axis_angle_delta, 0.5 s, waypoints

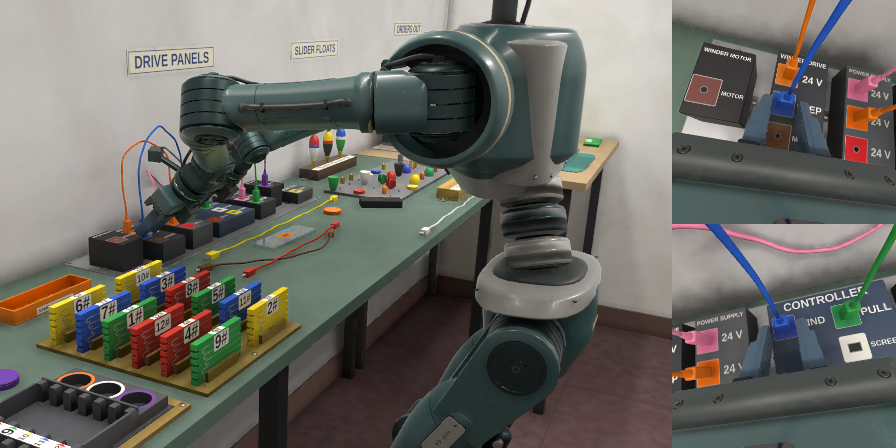R 683 -98 858, 71 0 -71, 0 -100 0, 28. L 647 91 860, 71 -1 -70, 0 -100 1, 28. Base. Camera -257 1203 1282, 40 -87 -28, -90 -43 4

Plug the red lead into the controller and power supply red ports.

right position: -8.9 0.0 8.9
left position: -6.8 0.0 6.6; rotation: 0.82 0.11 -0.57 0.9
base: 0.0 0.0 0.0
